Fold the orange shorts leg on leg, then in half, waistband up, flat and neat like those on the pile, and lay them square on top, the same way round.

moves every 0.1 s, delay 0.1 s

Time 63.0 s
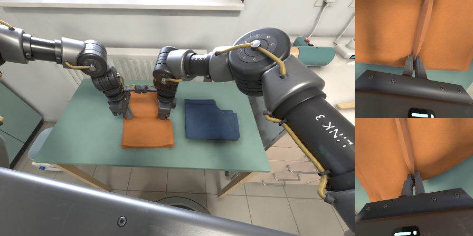C554 R483641354484599500501500600008e540548318 L447641354513599500499500400007e389542333

hold
hold
hold
L499504500
hold
hold
L499505500
hold
hold
hold
hold
hold
L499504500
hold
L499505500
hold
hold
hold
hold
hold
L499504500
hold
hold
L499505500
hold
hold
hold
L499504500
hold
L499505500
hold
hold
hold
L499504500
hold
hold
L499505500
hold
hold
hold
L499504500
hold
L499505500
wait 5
L499504500
hold
L499505500
hold
hold
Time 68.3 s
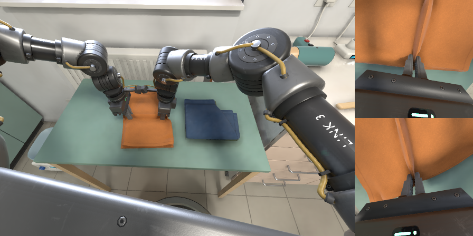C554 R483641354484599500501500600008e540548318 L447641354512599500499500400007e389542334

hold
R501501501 L499501500
R501497501 L499498500
R501494501 L499494501
R501490500 L500490500
R501488500 L500488499
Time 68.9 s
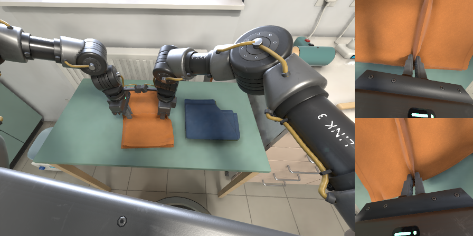C555 R483639353484599500501500600007e540546318 L447639354512599500499500400007e389540332

R501487500 L500488499
R501487500500500499500 L500487500
R501486500 L500486501
R501485500 L500486500
